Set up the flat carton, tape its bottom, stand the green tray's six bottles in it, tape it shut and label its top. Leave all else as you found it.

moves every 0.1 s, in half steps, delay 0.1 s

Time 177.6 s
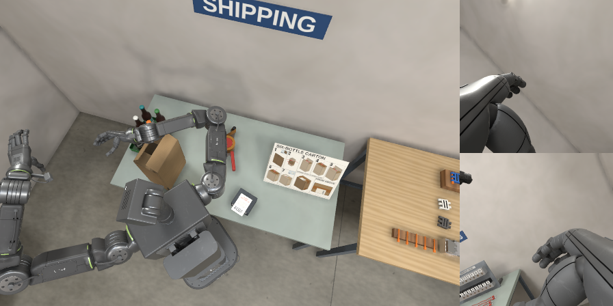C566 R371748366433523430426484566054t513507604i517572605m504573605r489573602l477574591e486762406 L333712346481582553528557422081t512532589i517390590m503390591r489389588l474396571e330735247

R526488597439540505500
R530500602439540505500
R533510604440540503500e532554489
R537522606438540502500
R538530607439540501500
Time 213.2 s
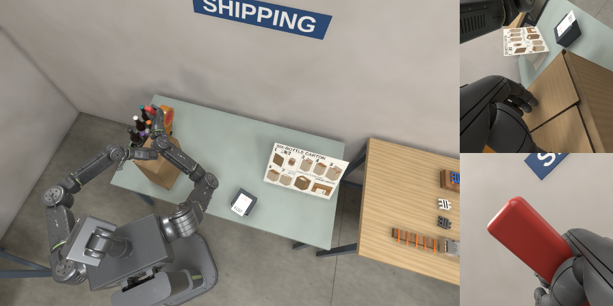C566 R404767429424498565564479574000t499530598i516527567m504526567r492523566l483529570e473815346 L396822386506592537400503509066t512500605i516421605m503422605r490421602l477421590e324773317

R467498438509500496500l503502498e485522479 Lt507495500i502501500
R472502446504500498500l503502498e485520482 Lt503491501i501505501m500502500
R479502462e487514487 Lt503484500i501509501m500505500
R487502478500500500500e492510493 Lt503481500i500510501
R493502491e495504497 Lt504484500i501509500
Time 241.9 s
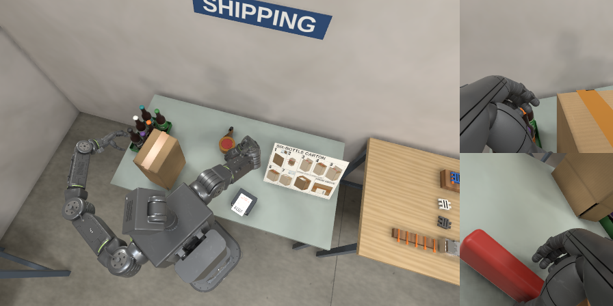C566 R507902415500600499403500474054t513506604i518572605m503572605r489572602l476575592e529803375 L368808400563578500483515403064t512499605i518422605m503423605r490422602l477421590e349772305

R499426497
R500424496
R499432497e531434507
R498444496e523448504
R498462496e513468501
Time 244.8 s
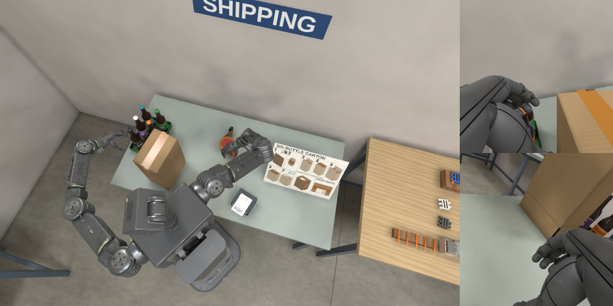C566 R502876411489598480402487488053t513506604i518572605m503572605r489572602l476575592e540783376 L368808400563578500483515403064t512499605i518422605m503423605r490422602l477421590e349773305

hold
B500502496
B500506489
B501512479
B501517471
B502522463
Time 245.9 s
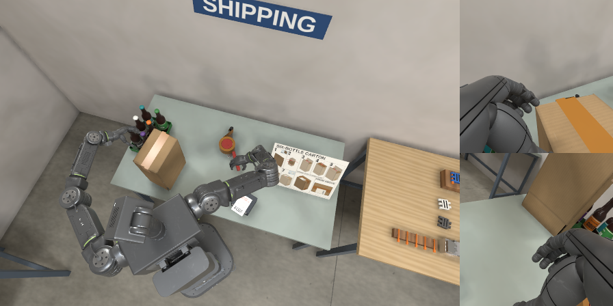C566 R515876388485598483401487510053t513506604i518572605m503572605r489572602l476575592e545783348 L382808406562578487462515409064t512499605i518422605m503423605r490422602l477421590e342773316

B505543423
B505545420
B506547417
B506549414
B506550412
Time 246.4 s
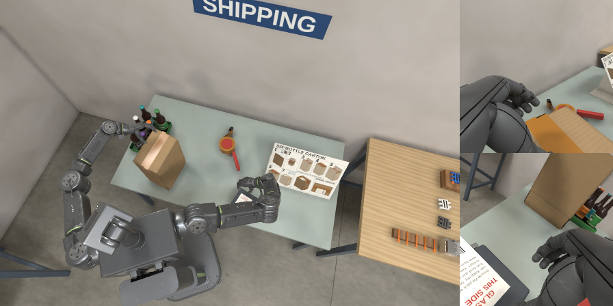C566 R524876354481598488408487537053t513506604i518572605m503572605r489572602l476575592e541783309 L401808409555578470438515423064t512499605i518422605m503423605r490422602l477421590e338773333

B506550412
B506549413
B506549414
B505548416
B505546419
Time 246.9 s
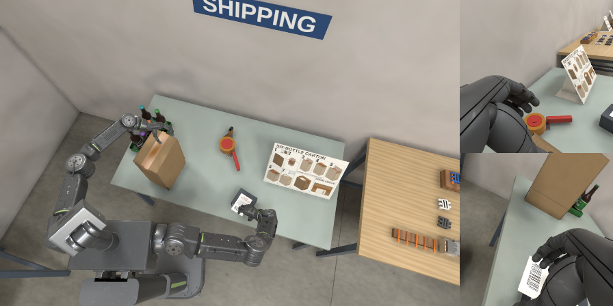C566 R522876320479598494422487561053t513506604i518572605m503572605r489572602l476575592e524783268 L420808407545578456419515444064t512499605i518422605m503423605r490422602l477421590e339773354

B505543422
B505541427
B504539432
B504535438
B503531445
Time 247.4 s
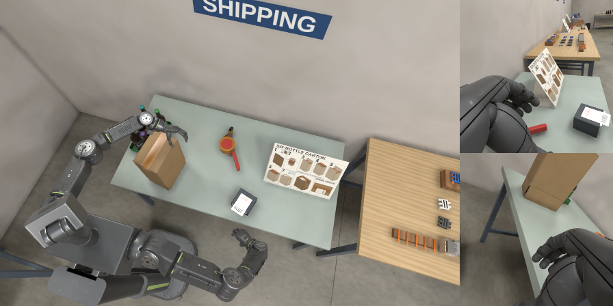C566 R511876286478598500443487581053t513506604i518572605m503572605r489572602l476575592e500783238 L438808399530578445406514470064t512499605i518422605m503423605r489422602l477421590e345773370

B502527453
B501523460
B501518468
B501513476
B501508485
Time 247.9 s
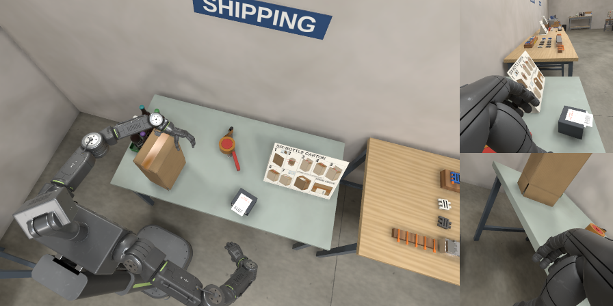C566 R501876270478598504456487589053t513506604i518572605m503572605r489572602l476575592e482783223 L446808393521578441402515484064t512499605i518422605m503423605r490422602l477421590e350773379

hold
hold
hold
hold
hold
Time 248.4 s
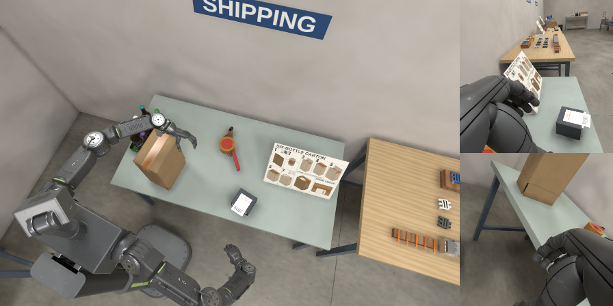C566 R500876268478597504458487590053t513506604i518572605m503572605r489572602l476575592e479783221 L448808392520578440402514486064t512499605i518422605m503423605r490422602l477421590e351773381

hold
hold
hold
hold
Lt505498501i500497500m500499500
Lt527483500i501487497m500491501r500497500l500499500
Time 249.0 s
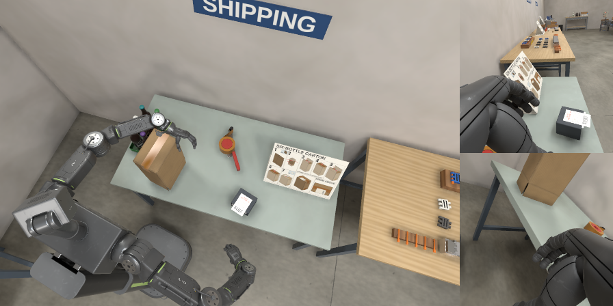C566 R500876269478598504458487590053t513506604i518572605m503572605r489572602l476575592e479783221 L447808393520578440402515486064t512499605i518422605m503423605r489422602l477421590e351773381

Lt545461489i502476491m500474497r499489499l498496498
Lt542442473i503467483m500464491r497472492l495489494
Lt515435461i503473482m501462482r497467486l492480486
Lt490448466i502484487m501478487r497474486l492481485
Lt484470479m501490492r498487490l494486487
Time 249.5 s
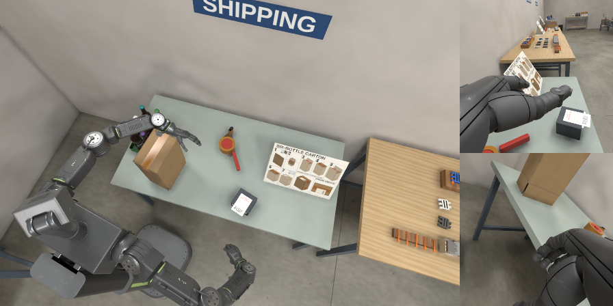C566 R500876269478598504458487590053t513506604i518572605m503572605r489572602l476575592e479783221 L447808393520578440402515486050t562453589i520392593m503391600r488402598l474416588e351773381

Lt489489492i501495495m500494494r499492493l497494493
Lt494497499r500494495l498495494
Rt504502501i500503500m500501500 Lr500496496l499496495
Rt524515500i501513498m500510501r500504500 Li500499498
Rt543535489i503533489m500524501r499513499l498505498 Lt500500501r500499498
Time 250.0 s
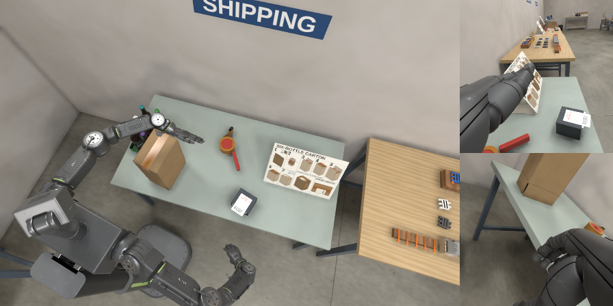C566 R500876269478598504458487590053t513507605i518573605m503572605r489572602l476575592e479783221 L447808392520578440402515486025t547413562i522379581m504371586r485378582l467400575e351773381

Rt542553474i504540481m500541492r498532493l495513494 Lr500498497
Rt518561462i503532480m500541484r497538486l492523486 Li500499499r500498497
Rt492550466i502515487m500530482r497530485l493521484
Rt485529481i501506494
Rt490511493i501503497m500507493r499508493 Li500498498
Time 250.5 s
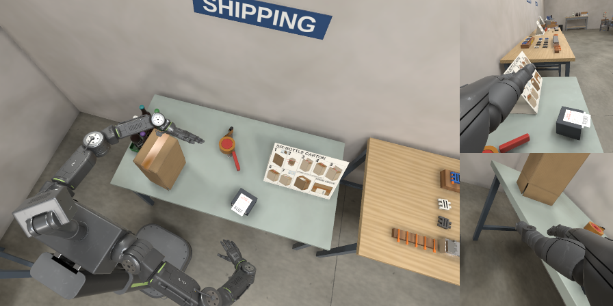C566 R500876269478598504458487590032t560575570i522617585m503622593r486612590l469596580e479783221 L447808393520578440402515486025t547413563i522380582m504371585r486380585l467399574e351773381

Rt494504499r499505494l498504496
R492496509499504502500i500501499 L491496504500496500500
R482492529498512508500r500502498e497506498 L479494515501490498500
R470484561492524516500t501500500e493510496 L463492531503480499500
R458474596489536526500t500500499e493520500 L443490548502470497500
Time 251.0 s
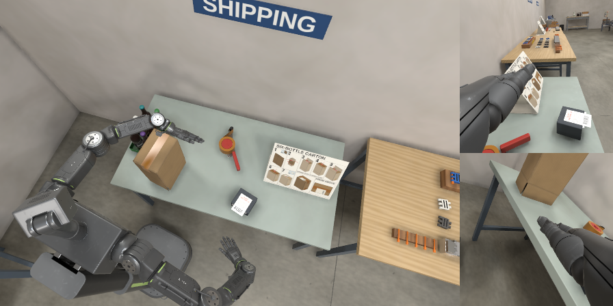C566 R500876270477597504459487590025t547587563i523620582m503629586r485621582l466603572e479783221 L447807393521578441402515484026t547413563i522379581m504371585r486380585l467399574e350772381

R453466621483540532500t499500500l500500499e500518512 L433488558502464497500
R454460631480540537500t499500500e510516527 L425488562501460494500
R457458630477536538500t498501500l501500500 L426490561500458493500
R461458626477532535500 L429492555499458490500
R463456623475528534500 L431494549497458489500
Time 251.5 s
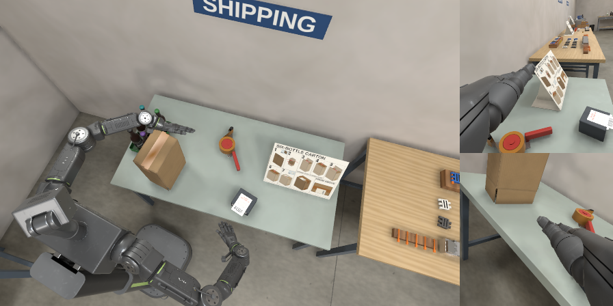C566 R491870290459591500484492598025t547587563i522621581m503629586r485622582l466603571e480786224 L436806404536578448409517463026t547413563i522379581m504371585r486380585l467399574e333770385

R465456621474524531500t501500500 L431496545494458487500t500500499
R465454621471522529500t501500500l499500500 L431498540492460486500
R465452624469522528500 L433502537493460484500
R462450629466522526500t501500500 L435506534491460483500e430494493
R459448634461522526500 L438508530492462481500e433492490
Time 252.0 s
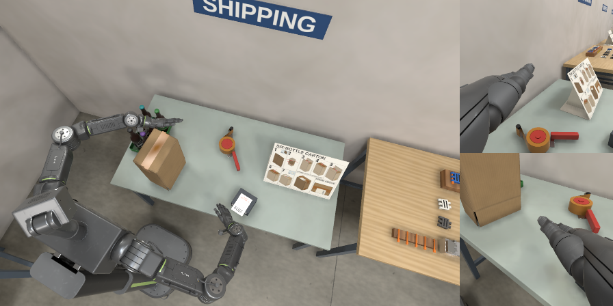C566 R485863311442581494499507600025t547587562i522621581m503629586r485622582l467603572e483791235 L425805412553574458422522441026t547413562i522379581m504371585r486380585l467399574e315770386

R456444639459522522500 L438510526491462480500e439496489
R454442643456524515500 L438512521489464479500e440494487
R448440644455526508500t499500500e509516629 L440514515487464478500
R441442644457530502500e504506629 L442518512488464477500
R434444637461536495500t498501500 L444520508488466477500e454514484
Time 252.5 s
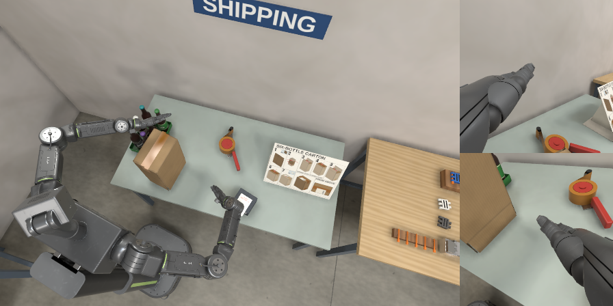C566 R475852339428567482511537592026t549587562i522621581m503629586r485622582l466603572e485798255 L414807419572562471445527421026t547413562i522379581m504371585r486380585l467398574e303768384

R428448627469540489500 L444524504489466475500e453522481
R424456615480544483500 L444528497488468474500e459536480
R420464599492548479500t499500500 L445530490487468471500l500500499
R414472584505550480500 L445536486485470470500
R411480570520552482500e478532522 L446540481486472468500
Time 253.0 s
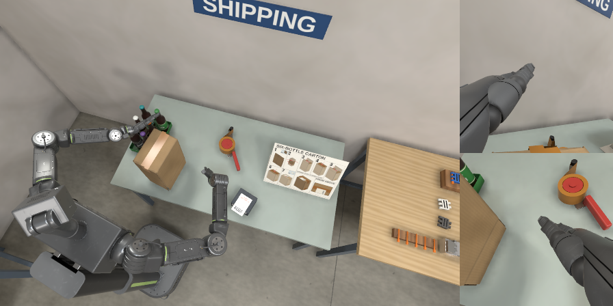C566 R464844362427567485532553579025t547588562i522621581m503629586r485622582l466603572e484798275 L405811420585549483467527410026t547413562i522379581m504371585r486380585l467398573e294772380

R409490555532552486500t501500500 L446546477486474468500l500498497
R408500540542548493500 L446552470487476467500
R409506527552544499500 L447562461487478464500
R409514515558538505500 L446570451487482464500
R411520507561532511500 L448576443487488464500l499498497
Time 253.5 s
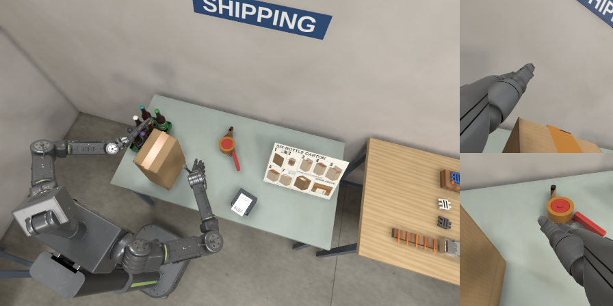C566 R446842376436573522563535569025t547587562i522621581m503629586r485622582l466603572e479805276 L394820417596528498491523403026t547413562i522379581m504371585r486380584l467399575e286783374

R411526500562524517500 L451578438487494467500e494550475
R415532493565518520500 L456582434487498471500
R417538487565512523500 L461582432489504475500
R420542482564508525500 L467582431489508479500
R422544479561504527500 L470582430489512484500
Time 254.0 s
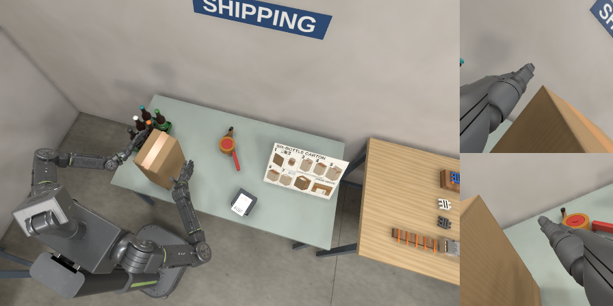C566 R429846378436550558572514568025t547587562i522621581m503629586r485622582l466603572e464823265 L384835406600507501500515401026t547413562i522379581m504371585r486380584l467399574e284793368

R427546477558498528500 L472582430488514488500
R429550474555494529500 L474584431488516493500
R436546475550492525500 L480576437489516496500
R446540477542492523500 L485566444491514499500e514524492
R462528482530494516500 L490546459493510500500
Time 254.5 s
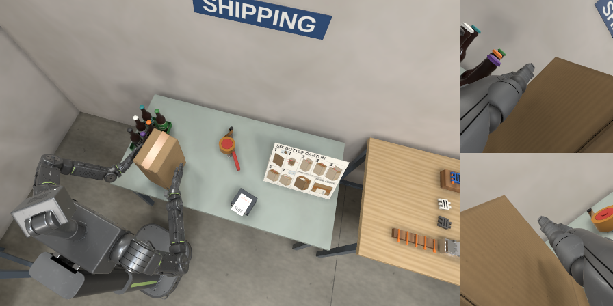C566 R415853375429513569570500572025t547587562i522621581m503629586r485622582l466603572e438836255 L379850393600499493493508401026t547413562i522379581m504371585r486380584l467399574e286801365

hold
R491508492
R498502496503500502500
L500500496
hold
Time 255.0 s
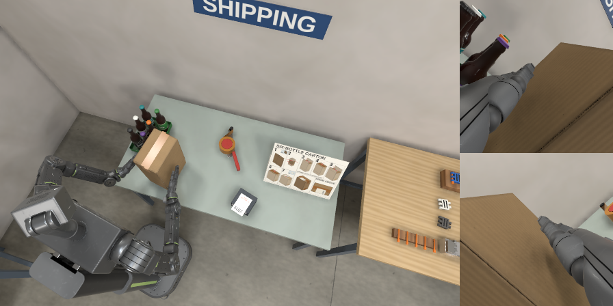C566 R410856373427499568568495573025t547587562i522621581m503629586r485622582l466603572e430838256 L378856388599498488489505401026t547413562i522379581m504371585r486380584l467398574e287803364

hold
R493500508 L514498497
R484500516 L529498494l500500499
R473500521 L539498489
R467498520 L542498485
R467498515 L535500484l500498497
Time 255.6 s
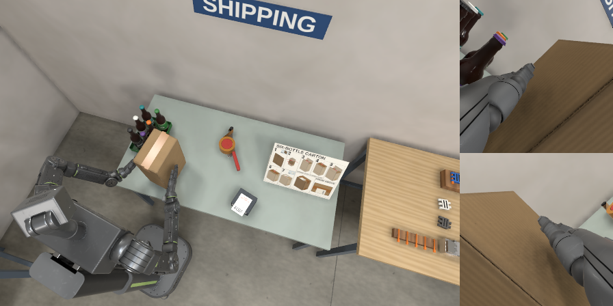C566 R408856375427498568568495573025t547587562i522621581m503629586r485622582l466603572e428838258 L381856387599498488488505401026t547413562i522379581m504371585r486379584l467399575e289804364

R472498511 L528498484
R480500506 L522498487
R485498505 L515498490
L511496493
R493492500 L508492495r499500499
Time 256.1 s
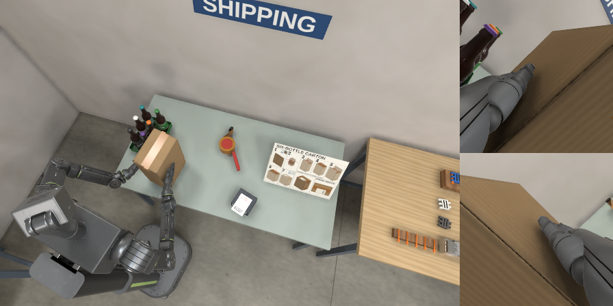C566 R403856378427499568568495573026t547587562i522621581m503630584r485622581l466603572e424839260 L386856385599498489489505401026t547413562i522379581m504370584r486378582l467399575e292806364

R496484500i500499501 L506484494i500501501m500502502l499498497
R497474498 L505474496i501501501m500502503l499498497
R497472498m501497503r500498502 L505470496r500501501
R497474498i500498503 L505474496i501501501m501503503r500500499
R497480501i501497503m501496505r500497503 L505480499i501500499m501503503r500501500
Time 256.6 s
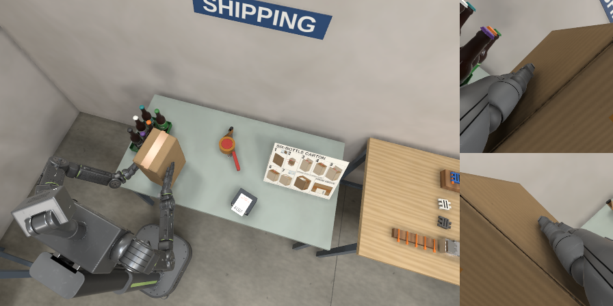C566 R403854378428499569569495572027t547587562i522622579m503631583r485623580l466603572e424839259 L386854385599499490490505401026t547413562i522379581m503370584r485378582l467399574e290805364

R497484505i501497503m501497504 L505486503i501501500r500500498
R497490512i501497503m501496505 L505488510i501501500r500500498
R498490520500498500500m501495505r500497503 L505488515500504500500i501500498m501503503r500500498
R496482526495498504500i500497503m501495506r500497504 L505482522495506501500i501500498r500499497
R497472528489498507500i500497504m501495506 L507472527488506504500i501500498r500499496e494468517
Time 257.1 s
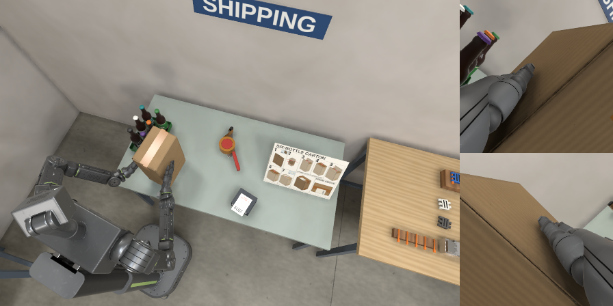C566 R403851379428499569569495572026t547587562i523621580m503630584r485622581l466603572e425839260 L386851387599499490490505401025t547413562i522380582m503371585r485379582l467398574e289803365

R499458532479498511500m501495506r500497504 L508460530480506509500i501499497m501503504r500498495e485454521
R501450533473498514500 L509450531473506514500i501499497r500498495
R501444533467498515500m501495505 L510444530466504517500i501500498m501504505r500500499l500499498
R502444532464498518500e564484545 L510444530464504518500i501501500m501505507r500499500
R503446530463498520500e567480552 L511446528464504518500i500500501m501506507r500500502l500499498
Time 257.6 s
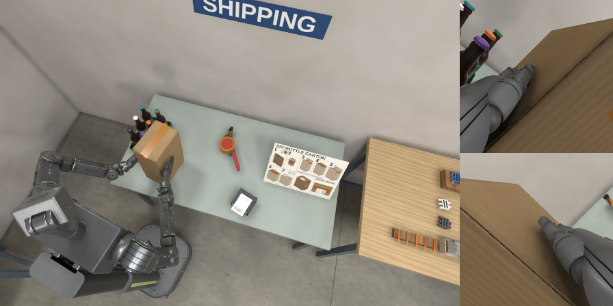C566 R403846385429502570570507571025t547587562i522620582m504629586r485621583l466603572e429838265 L387846393599502488489493401028t547413562i523378578m503369582r485376577l466397573e286796368

R504450528463498520500r500499501e564478557 L512448526461506518500i499502503
R504456528461498518500i500499501e557476560 L513454524461506518500m501505506r500503504
R505460526460498520500e551474563 L514458523460506520500i499502503m501506507l500499497
R506466525460498520500i500499500e543474564 L517464522461506518500l500499497
R507472523459498522500e539472563 L518470520458506519500i500501503m501508508l500500499
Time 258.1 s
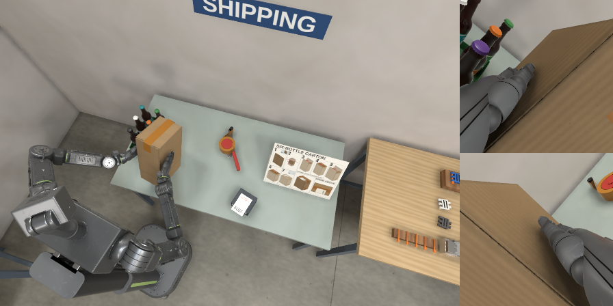C566 R405836392428512569568536564024t547587562i522620583m504629586r485621582l466603572e439835274 L388837399598512486491464407027t547413562i523379579m503369583r485377580l467398573e282785370

R508478521460498520500r501499501e533472562 L519476519458506519500i500502503r500501502l500501500
R508484521462498521500i501500500e526472558 L519482516461506518500m502508508
R503488514472498516500e518478544 L516486512471504513500r500502502l499498497
Lr500500499l499497496
Lm501507508r500500499
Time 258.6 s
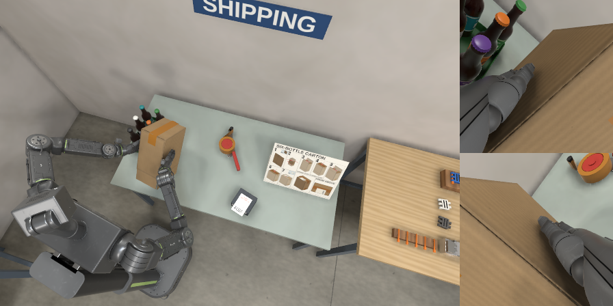C566 R407833396427520565562559551025t547587562i523621580m504630584r486622581l466603572e444830285 L391833404596520480495441419026t547413562i523379581m504371585r485378582l467399575e287771377

R496496500i500499502m500494507r500497503 Lr500501501
Li499502502
Ri499498503 Ll500501500
hold
R497498501501498503500i500499501r500497503 L508498495497504501500m501507507e509494505
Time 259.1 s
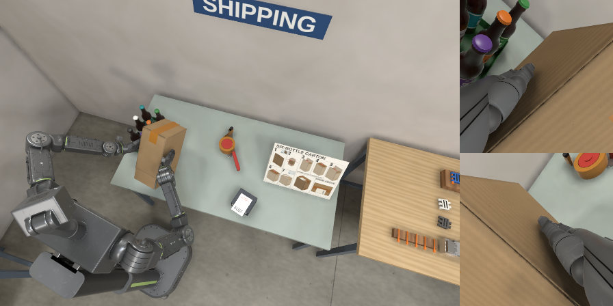C566 R407833396427522565562562549026t547587562i523621581m504630585r485622581l466603572e445829286 L391833404596521479496438421026t547413562i523379581m504370585r485378581l467399574e289769378

R500500504490498508500 L511500497488504504500i499502502r500501502l500497496e530474516
R504502509479498515500m500493507 L517502503475504511500m501507507
R509508512469498521500i500498502r500497504 L521506508466504514500i499502503m501508508r500501501l499497495
R512514514462498524500 L523512512461504518500i500501503m501508508l499498497
R513520513461498526500m501493508 L524520510460504520500
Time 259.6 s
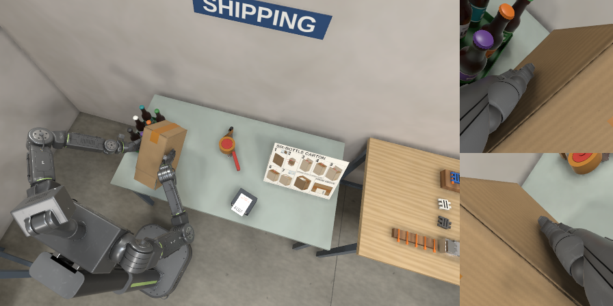C566 R408834397426524563559568543025t547587562i522621581m503630585r485622581l466603572e446828289 L392834405595523477499431427026t547413562i522379581m504371585r485378582l467398574e294763381

R513524510461498526500i500498502r500497503e517472545 L525524508460504520500i500501502l500501500
R512530507462500524500e525468543 L525532506458504519500i499502503
R513536506462500524500m501493507e522468541 L526536504458504519500i499501501m501508508l500498497
R514542504462500524500m501494507e512472538 L526544499458504519500
R514548504462500524500e511472537 L527550498460504520500i500502502m501508508l500497496e561540511
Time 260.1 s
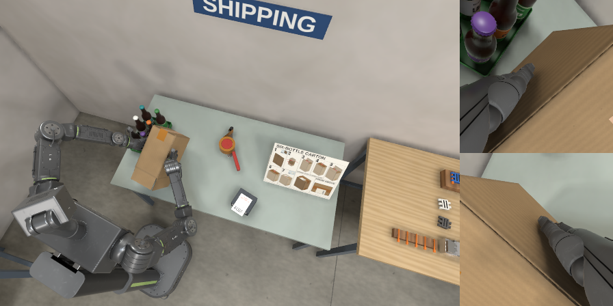C566 R411840399423529557548585522025t547587562i522621581m504630585r485622582l466603572e449823296 L395839408591529469509415448025t547413562i522380582m504371585r485378582l467399575e308756385

R515552502464500525500i500498503m501492508e512470535 L526554495461504518500i500501501
R514556499465500523500e514468534 L527558493461502518500i500501500
R514556497468500523500m501490509r501497504e513470533 L526558492465502516500m500508508e553572501
R515554495472500520500i500498502m501492508e506476529 L526556488466502514500e548576498
R512542488479500515500 L523544481475502511500i499500500l500501501e531564495
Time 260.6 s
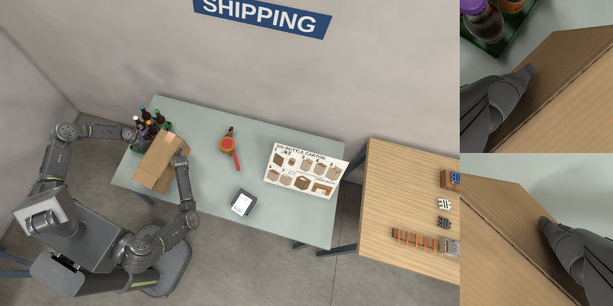C566 R415850399420532550537593499025t547587562i522621581m504629585r485622582l466603572e452818302 L399850408586532460521407470025t547413562i523380582m504371585r485378582l467398574e320763386

R508528484488500512500r500498502 L519530476i499500499r500501502
R501514482i500497503m500492508r500497503 L513516475i499500499m500508509l499498497
R499508483 L509510477i500500499
R496508491 L508508484i500500499r500501501e501526498
R496512495 L507512488i500500498m500510509e498532496
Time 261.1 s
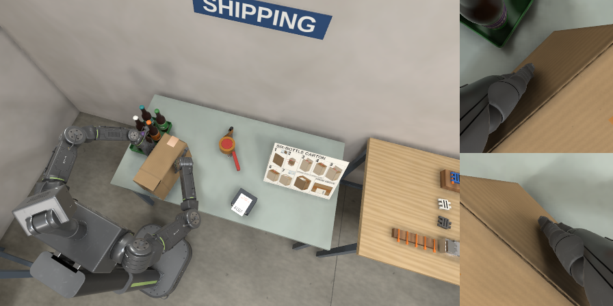C566 R417857397418533547531594489025t547587562i522620582m504629585r485621582l466603572e453816303 L401856406584533456526406479025t547413562i522380582m504371586r485378582l467399574e323770386

R494520499r500498502 L507520492i500499497m500510510r500504504e499540495
R493524500 L507526492i500498496m500510509r500500499e501544494
R493522500 L506524494498500496500i500498495m500508507e500544493
R493514500 L507516492i500497494r500499498l500501500
R493508500501502505500i500498502 Li500498497r500499498
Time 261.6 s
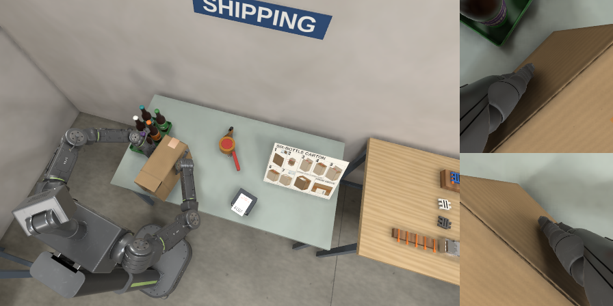C566 R418860396418533546532594489025t547587562i523620582m504629585r485621582l466603572e452817302 L401860405583533456527406479025t547413562i522379581m504372586r485379583l467398574e323775385

R494502499 L503502495i500501502r500500498l500498497
R498500496m500492508r500499502 L497500498i500502503m500508508r500499498
R507498492 L489500503i500502503r500499497
R518498485 L479500508r499499497e475524494
R530496481i500498502r500496504 L468500514r500501499e467528492
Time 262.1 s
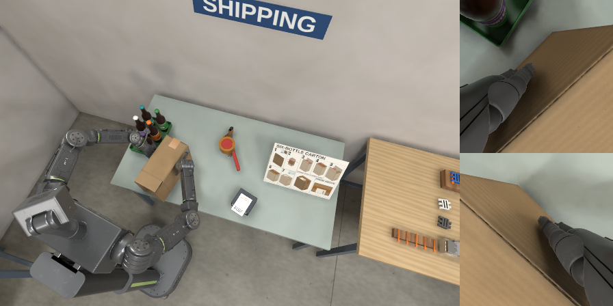C566 R418862396418533547531594488024t547587562i523620582m504628586r485622582l466603572e452818302 L401862405583533456527406479025t547413562i522379580m504373587r485380584l467399574e322777385

R542496474i500501499r500500499 L458498519m500504504e461528491
R545498471502500501500i500502498m500496504 L453498523m500499499r500501500e464526490
R535498477m500505495r500503496 L464498518m500494494r500497496e474520493
Rm500508493 Lm500493493
Rm500507493
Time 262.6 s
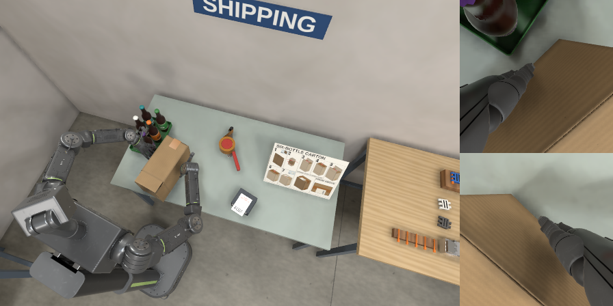C566 R424861392418531547530595489020t547587562i523620582m504621594r485620583l466603572e456818297 L395862408584532455525405480022t547413562i522379581m504378592r486383587l467398574e315781384

R505498496 L497498501l500501500
Rm500502497 Lm500499499
Rm500502497 Ll499498497
hold
hold
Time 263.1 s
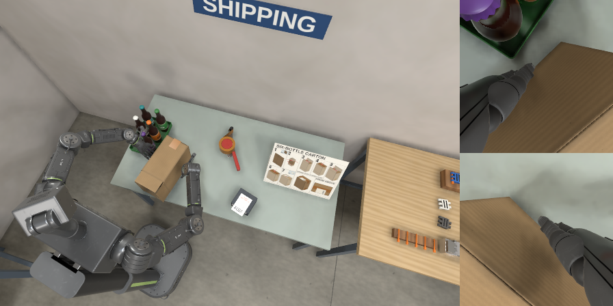C566 R426861391418531547530595489024t547587562i523620582m504627588r485621582l466603572e457818297 L393862409584531455525405480025t547413562i522379581m504371586r486381585l467400576e314781384

hold
R502500497 L501496498
hold
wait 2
Ll500501500
hold
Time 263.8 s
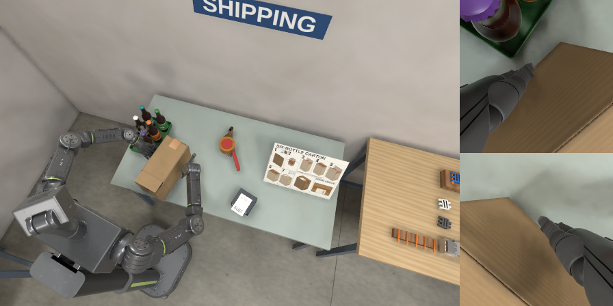C566 R426862391418531547530595489024t547587562i523620582m504627589r485621582l466603572e457818297 L393861410584531456525405480025t547413562i522379581m504371586r486381585l467398574e314781384

Ll500498497
L499486497501500498500
L498466496502500497500
L496432495506502494500
L494398494511502490500
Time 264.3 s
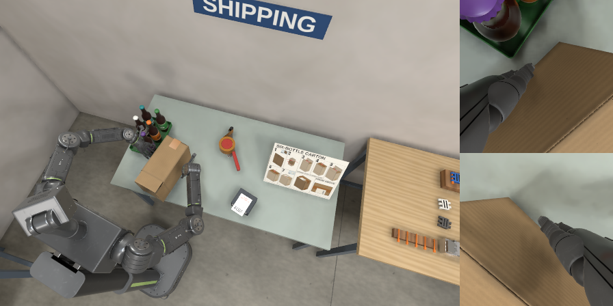C566 R426862391418531547530595489024t547587562i523620582m504627589r485621582l466603572e457818297 L393860410584531456524405480025t547413562i522379581m504371586r486381585l467399574e314780384

L491370495517502487500
L490356494524502484500e429416494
Re498498503 L488350493529502483500e428410487
L489348491536500482500
L491360492536498482500
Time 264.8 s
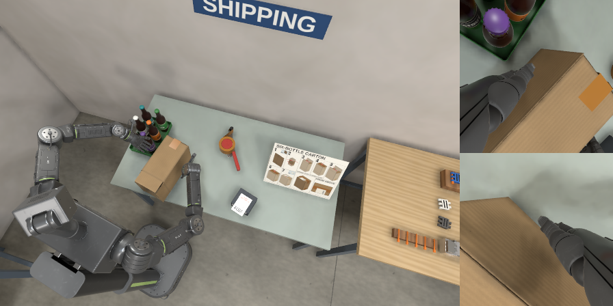C566 R426862391417531547530595489024t547587562i523620582m504627589r485621582l466603572e457819297 L391838409586530459517407469025t547413562i522379581m504371586r486381585l467398574e302766383

L492382490534498483500l500501500
L495414492526498488500
L497446493l499498497
L500474496508500495500
hold
